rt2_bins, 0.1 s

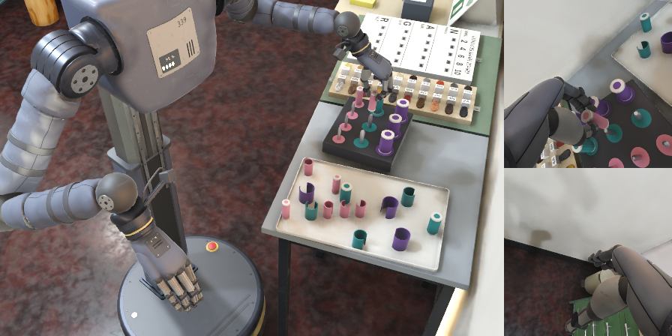R 405 -304 283, 0 0 -100, 100 0 0, 96, tips 15 -12 123, 21 106 124, 4 106 125, -13 107 122, -28 104 102. L 321 532 188, 1 0 -100, -97 -26 -1, 14, tips 14 -33 124, 24 -62 125, 6 -61 125, -10 -42 56, -22 -42 51. Base. Camera 946 -647 1234, -48 50 -72, 74 67 -3

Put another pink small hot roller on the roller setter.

0 128 128 128 128 128 128 0 128 128 128 128 128 128 128 128 128 128 128 128 128 128 128 111 134 126 128 128 128 254 128 128 128 128 128 128 128 128 128 128 128 128 128 128 128 128 128 128
